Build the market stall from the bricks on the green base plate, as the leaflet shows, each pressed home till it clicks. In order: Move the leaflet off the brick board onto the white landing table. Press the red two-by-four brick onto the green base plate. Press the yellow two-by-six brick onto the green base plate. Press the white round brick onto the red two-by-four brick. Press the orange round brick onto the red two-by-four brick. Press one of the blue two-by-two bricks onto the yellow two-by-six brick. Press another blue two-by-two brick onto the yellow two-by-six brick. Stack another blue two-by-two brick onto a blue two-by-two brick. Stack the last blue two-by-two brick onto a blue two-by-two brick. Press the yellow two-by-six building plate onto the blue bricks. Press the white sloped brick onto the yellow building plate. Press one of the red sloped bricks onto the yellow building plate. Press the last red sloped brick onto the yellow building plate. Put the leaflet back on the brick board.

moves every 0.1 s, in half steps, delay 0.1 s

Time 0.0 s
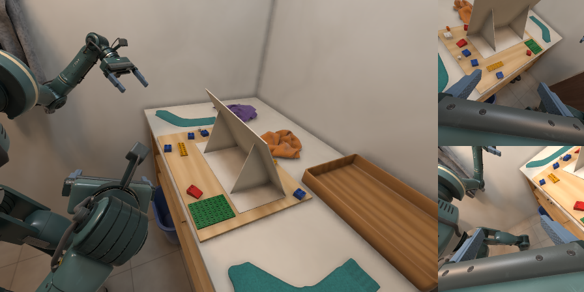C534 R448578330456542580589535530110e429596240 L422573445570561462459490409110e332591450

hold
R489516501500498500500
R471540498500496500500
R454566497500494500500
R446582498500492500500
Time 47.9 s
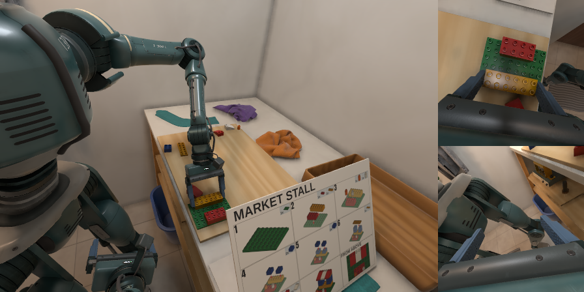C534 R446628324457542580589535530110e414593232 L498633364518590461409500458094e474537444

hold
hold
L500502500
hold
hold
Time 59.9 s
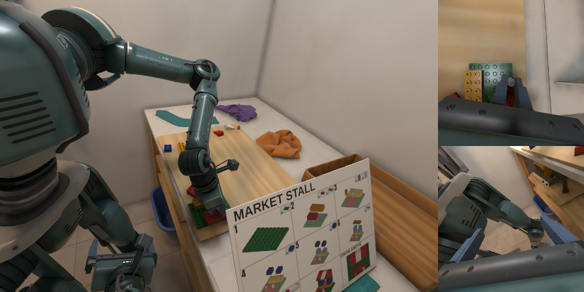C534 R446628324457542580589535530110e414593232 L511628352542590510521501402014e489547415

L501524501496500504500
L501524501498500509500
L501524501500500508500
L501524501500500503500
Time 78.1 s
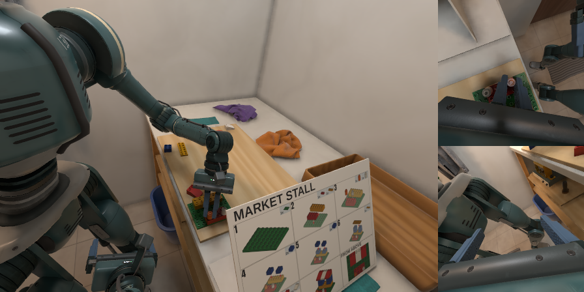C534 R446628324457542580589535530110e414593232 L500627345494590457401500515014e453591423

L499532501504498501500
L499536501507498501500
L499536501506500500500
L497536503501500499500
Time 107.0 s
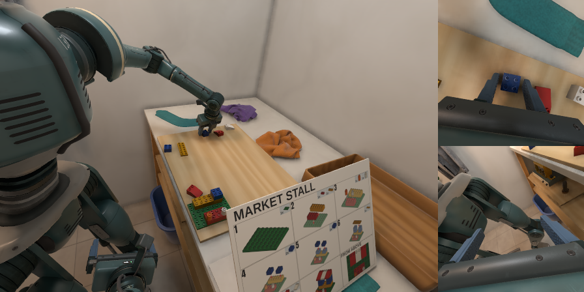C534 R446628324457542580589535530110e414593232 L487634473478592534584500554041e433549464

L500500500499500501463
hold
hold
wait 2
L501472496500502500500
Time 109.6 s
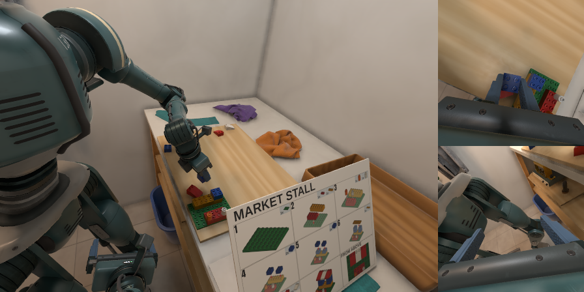C534 R446628324457542580589535530110e414593232 L493619377532591525561500421030e459578436

L490504431499528501500
L492502461500516500500
hold
L500500500
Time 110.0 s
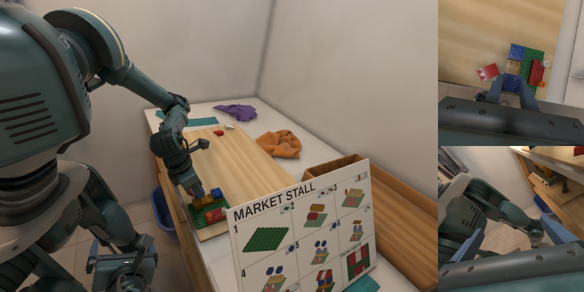C534 R446628324457542580589535530110e414593232 L491620362536591518543500410030e464581426

hold
L501502501
L503514503500502500500
L503524503500504500500
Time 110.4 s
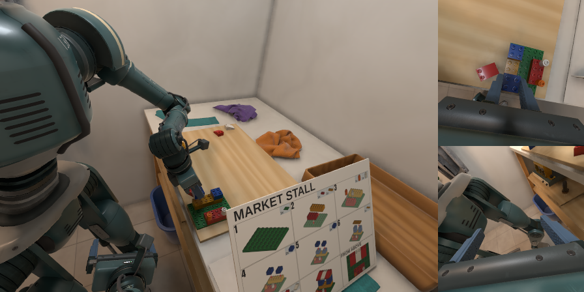C534 R446628324457542580589535530110e414593232 L491620362536591517543500410030e464581426

L503526503
L501522501
hold
hold
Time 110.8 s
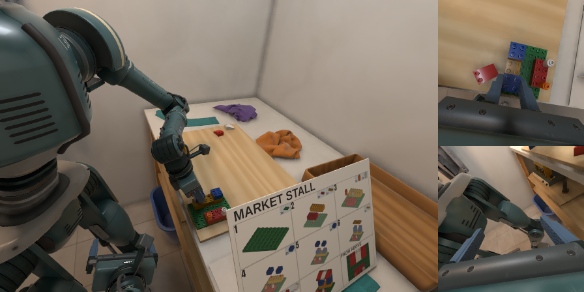C534 R446628324457542580589535530110e414593232 L491625362537591517541500409030e462581427

L500500500
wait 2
L499504499
L500506497
L501506499
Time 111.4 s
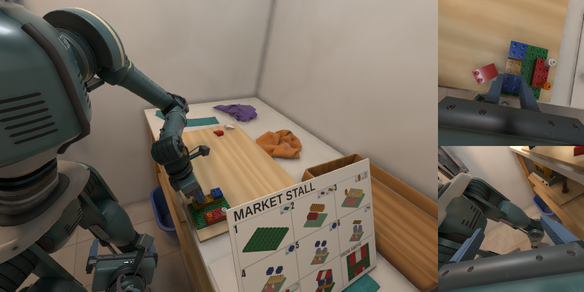C534 R446628324457542580589535530110e414593232 L491626362537591517541500409030e462582427

L504504501
L500502503
L496500502
L496500499
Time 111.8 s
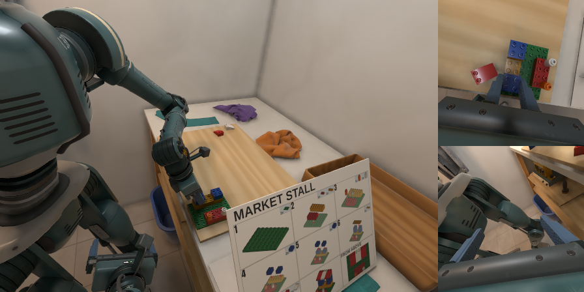C534 R446628324457542580589535530110e414593232 L491627362537592517541500409030e462582428

L500500494
L503500497
L503500503
L502504504
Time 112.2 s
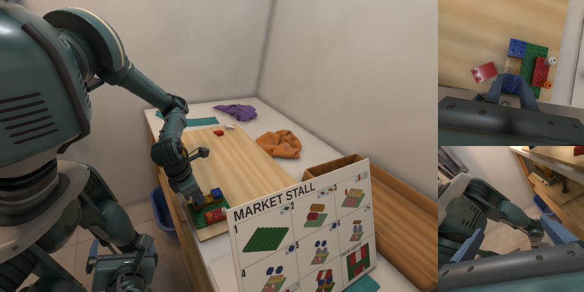C534 R446628324457542580589535530110e414593232 L491627362537592517541500409030e462582427

L501510501
L501514501
L501516501
L501518501
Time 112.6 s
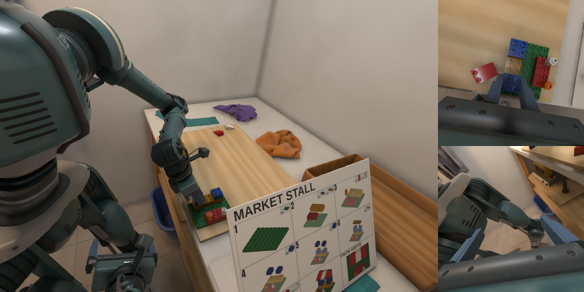C534 R446628324457542580589535530110e414593232 L491627362537591517541500409030e462582427

L501522501
L501526501500500503500
L503502500500500500500
L501502501500500500500
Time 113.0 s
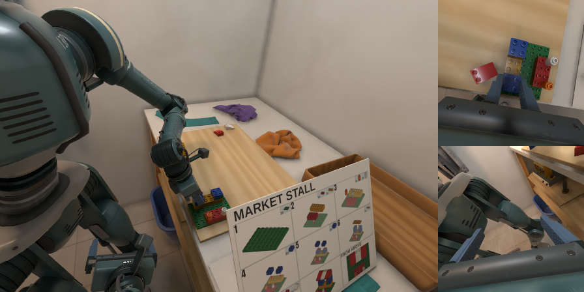C534 R446628324457542580589535530110e414593232 L491628362537591517541500409030e462582427

hold
hold
L500502500
hold
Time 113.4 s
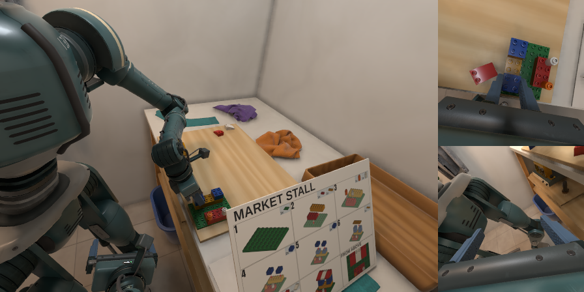C534 R446628324457542580589535530110e414593232 L491628362537591516541500409030e462582427

hold
L499504501501500501500
L499510501
L499514501
L499520501
L499524501
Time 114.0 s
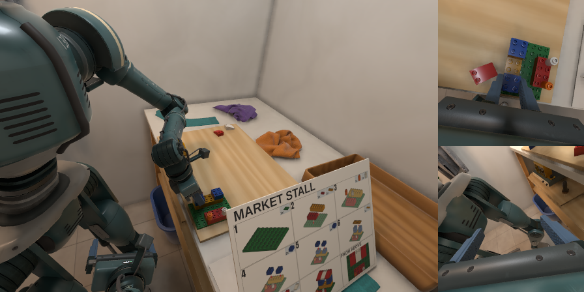C534 R446628324457542580589535530110e414593232 L491628362537591517541500409030e462582427

L501502501500500500500
L500502500
hold
hold
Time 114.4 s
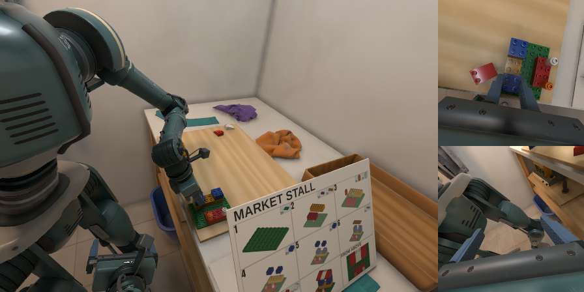C534 R446628324457542580589535530110e414593232 L491628362537591517541500409030e462582427

hold
hold
L500500500
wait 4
L500500500500500500519
hold
hold
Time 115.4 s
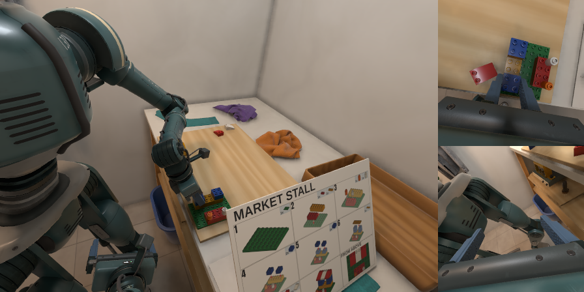C534 R446628324457542580589535530110e414593232 L491628362537591517541500409036e462582427

hold
hold
hold
L500486503499498501500
L498460509500496503500
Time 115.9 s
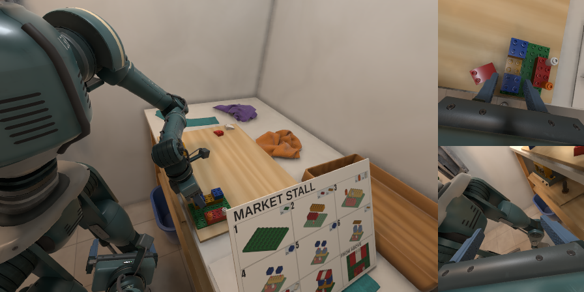C534 R446628324457542580589535530110e414593232 L491628362537591517541500409049e462582427

L493454534499486504500
L485468573495470509500
L479484600492460512500
L480490606492456512500
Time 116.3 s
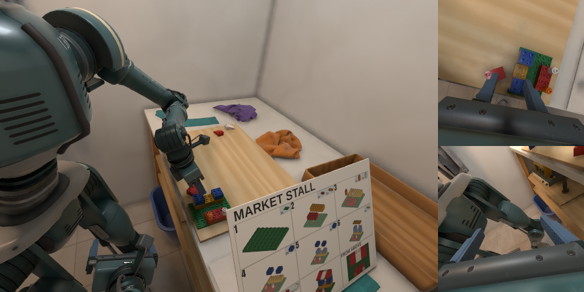C534 R446628324457542580589535530110e414593232 L490620370531593519552500415049e460579433

L481492607491454510500
L481492604489456509500
L477492603489456509500
L471494600489454509500
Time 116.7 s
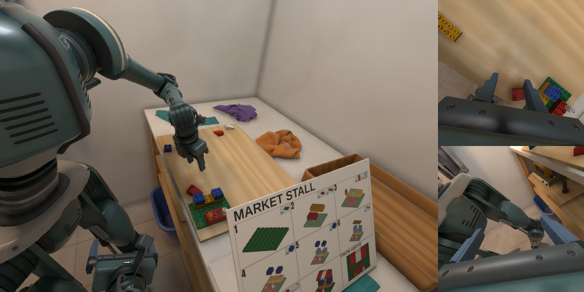C534 R446628324457542580589535530110e414593232 L485618394517597520578500437049e447567452

L459500593489454506500
L442506585489454506500
L428512573487454505500
L420518568486454503500
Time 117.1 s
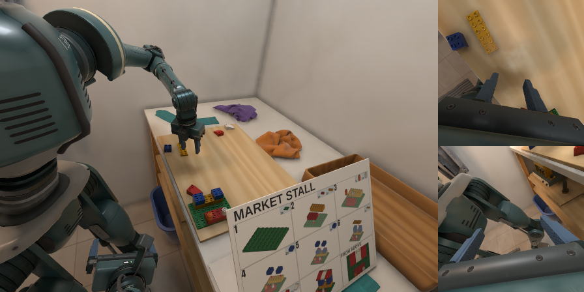C534 R446628324457542580589535530110e414593232 L476618414505599515595500468049e432545466

L417520562486456503500
L421518558486458501500
L429516552487462499500
L440514543490468499500
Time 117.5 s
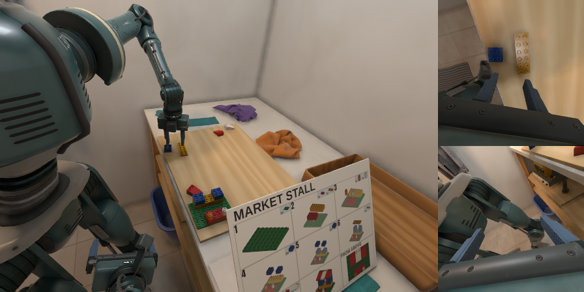C534 R446628324457542580589535530110e414593232 L458622428499600506600501502049e424515467

L459510530493478499500
L482504514
L497500503499498501500
hold
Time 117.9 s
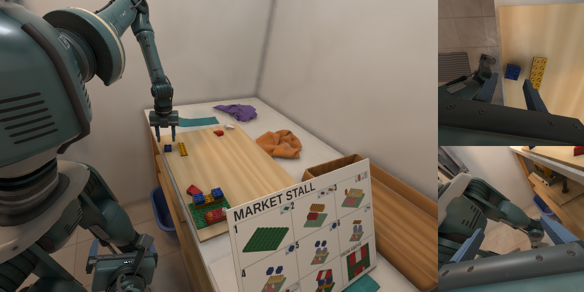C534 R446628324457542580589535530110e414593232 L448624434500600500598500519049e422505464

hold
hold
hold
L503528500
L504552501501500499500
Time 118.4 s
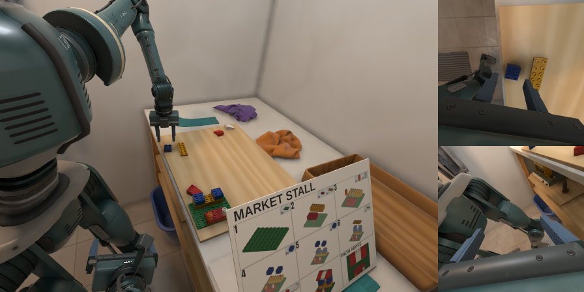C534 R446628324457542580589535530110e414593232 L448624434499600500598501519049e422505464

L503554503
L500540503
L499520501
L499506499
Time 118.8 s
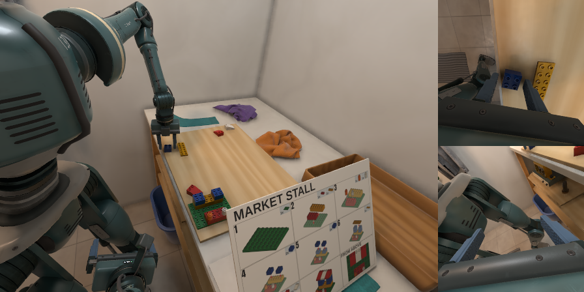C534 R446628324457542580589535530110e414593232 L449634435500600500598500519049e424516467

hold
hold
L500500500500500500460
L501500501500500500460
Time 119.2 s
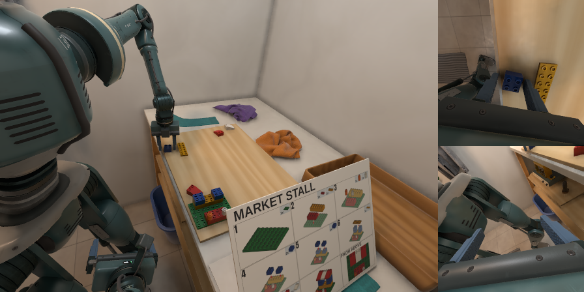C534 R446628324457542580589535530110e414593232 L449635435500600501598500519049e424517467

L501500501500500500460
L500500500500500500463
hold
hold
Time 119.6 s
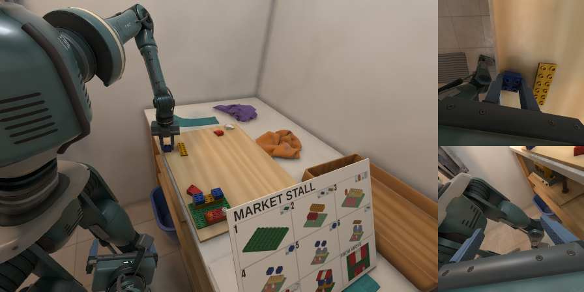C534 R446628324457542580589535530110e414593232 L449635435500600501598500519030e424517467

hold
hold
L503472497500502500500
L509448490500506500500
L531452463500520500500
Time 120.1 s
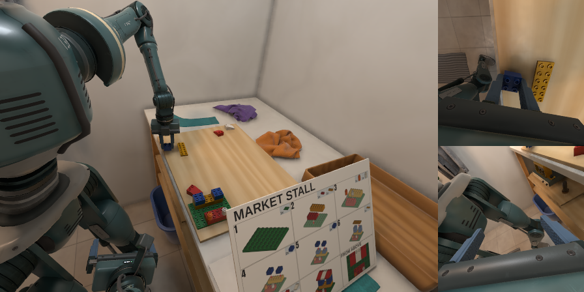C534 R446628324457542580589535530110e414593232 L449631434500600501598500518030e423515467

L554470435500536500500
L564482423500544500500
L567486420500546500500
L568486419500546500500
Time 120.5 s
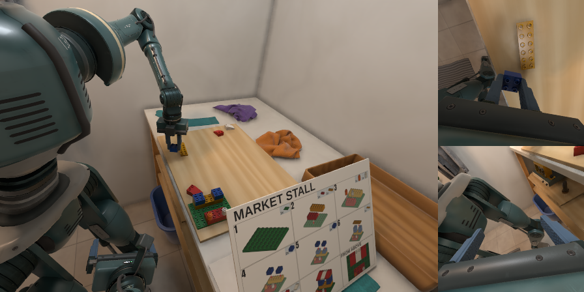C534 R446628324457542580589535530110e414593232 L461625421500600501600500490030e425521467

L567486420500546500500
L566488422500546500500e551622471
L566488422501544499500e563610457
L567486420501546499500
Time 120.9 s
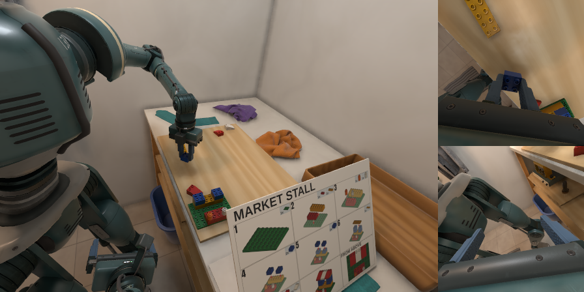C534 R446628324457542580589535530110e414593232 L476622403500600500590501456030e433548465

L566488419500546500500
L567488420500546500500
L566488422499544499500
L564486423499544499500
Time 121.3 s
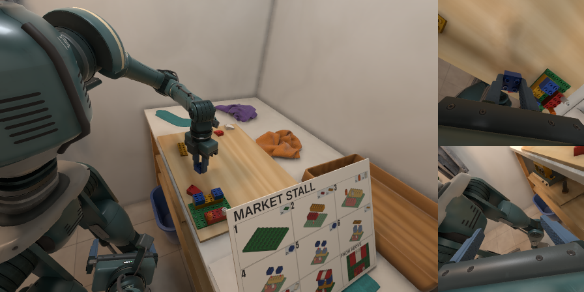C534 R446628324457542580589535530110e414593232 L491619385500600500569501428030e449567451

L560486428501542499500
L552490437501536499500
L541492448499530499500
L523494472499516499500
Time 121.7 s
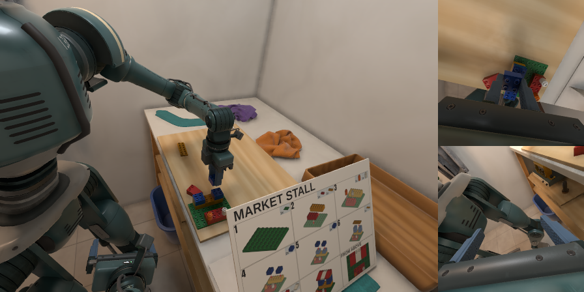C534 R446628324457542580589535530110e414593232 L503616371500600501545501411030e465572436

L507498493
hold
hold
L499516501499500501500
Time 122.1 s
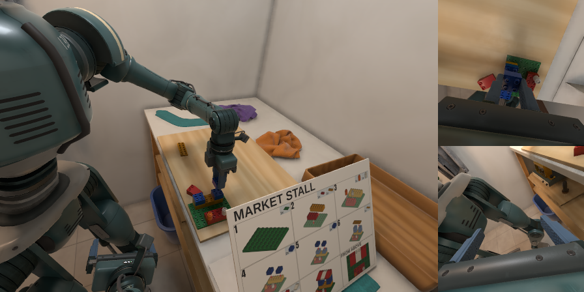C534 R446628324457542580589535530110e414593232 L505616368501600500541500409030e468572433

L497530500
L497530500
L499524501
L500514500
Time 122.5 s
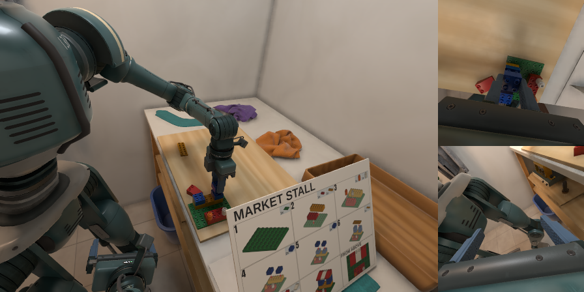C534 R446628324457542580589535530110e414593232 L505621369500600500541500409030e466573433

hold
L500500500
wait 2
L500504500501502501500
L500506500
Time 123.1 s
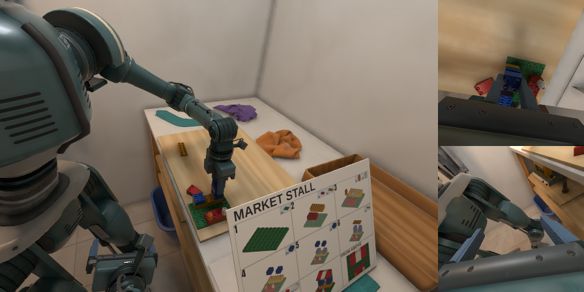C534 R446628324457542580589535530110e414593232 L505623369500600500541500409030e466573433

L503504500
L503504503
L500504503
L496504502
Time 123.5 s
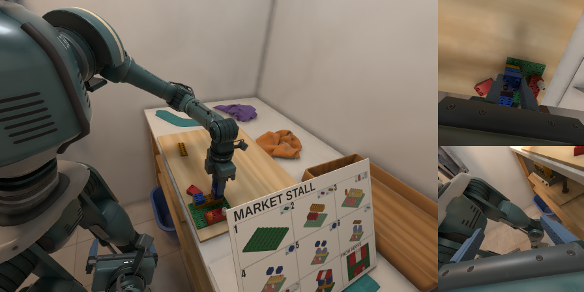C534 R446628324457542580589535530110e414593232 L505623369499600500540500408030e466573432

L496504499501500501500
L498504496
hold
L500504500
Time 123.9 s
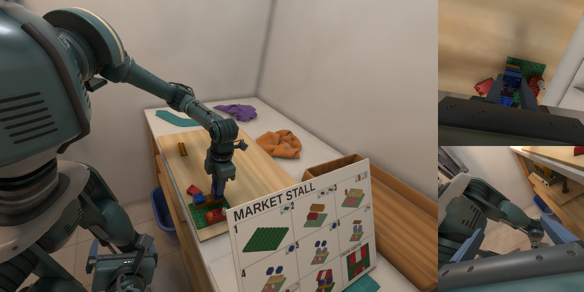C534 R446628324457542580589535530110e414593232 L505623368499600501540501408030e466574432

L499506501
L499510501
L499516501
L499520501
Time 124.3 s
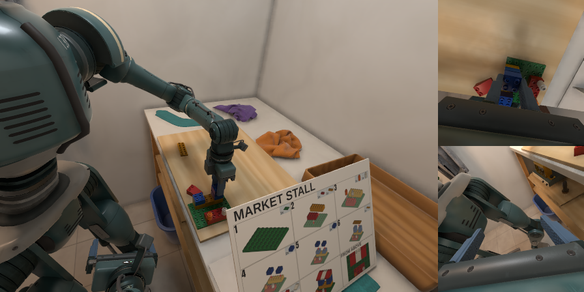C534 R446628324457542580589535530110e414593232 L505623368499600500540501408030e466574432

L499522501
L499524501
L499528501
L501502501500500500500
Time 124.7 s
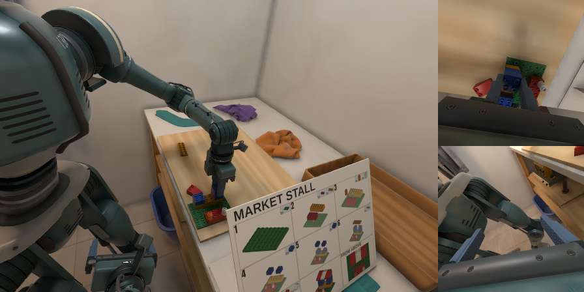C534 R446628324457542580589535530110e414593232 L505624368499600500540501408030e466574432

hold
hold
hold
hold
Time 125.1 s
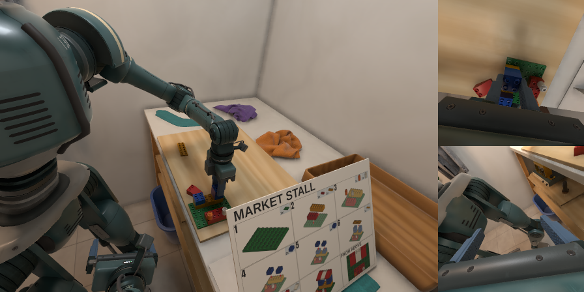C534 R446628324457542580589535530110e414593232 L505624369499600500540501408030e466574432

hold
L500500500
hold
hold
hold
L500500500500500500519
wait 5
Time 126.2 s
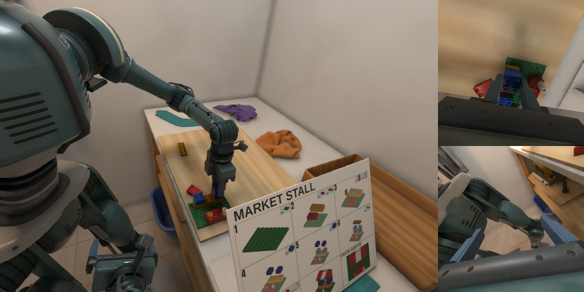C534 R446628324457542580589535530110e414593232 L505624369499600500540501408038e466574432

hold
hold
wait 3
L503480500
L507456501501500499500
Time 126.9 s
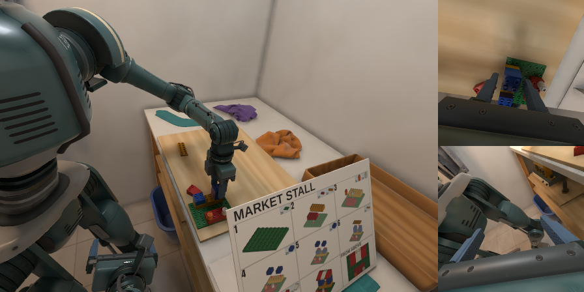C534 R446628324457542580589535530110e414593232 L505624369499600500540501408049e466574432

L540454507505496494500
L578468512511490485500
L600480515512488481500
L604486516512490481500
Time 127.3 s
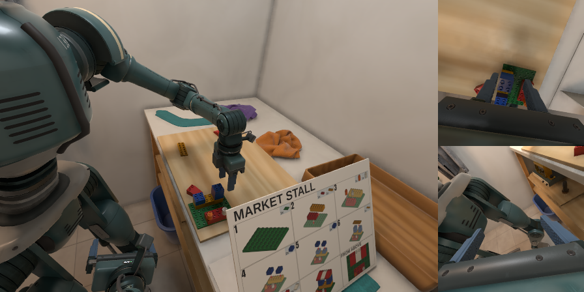C534 R446628324457542580589535530110e414593232 L514616370505600505544502410049e471570430

L605486515512490478500
L603484515512490478500
L604484516515488478500
L604486516515488478500
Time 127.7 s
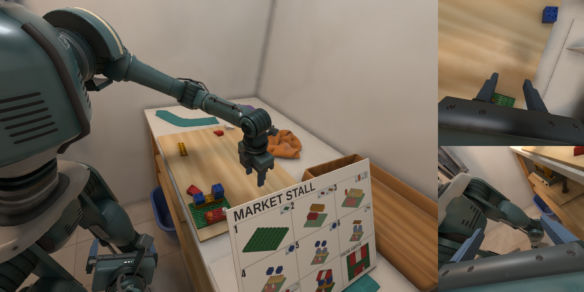C534 R446628324457542580589535530110e414593232 L537613373519597514551503414049e479566423

L604486516512490478500
L604484516512490478500
L600484515512490478500
L596486514512490481500
